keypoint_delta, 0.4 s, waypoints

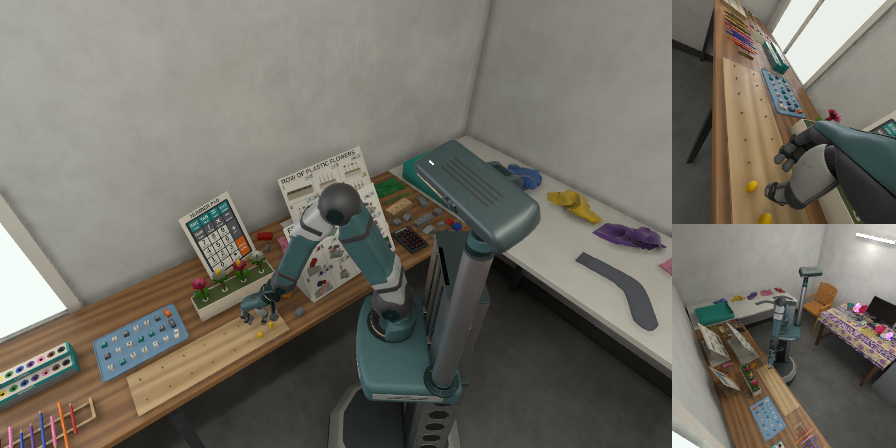R -291 1093 769, 0 100 0, -97 0 23, 26, tips 15 26 125, 24 67 125, 6 68 125. Base. Camera 1192, -2 66 75, 100 3 0

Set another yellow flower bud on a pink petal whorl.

R501569499496501500505501497t500500500i500500500m500499500 B500500500
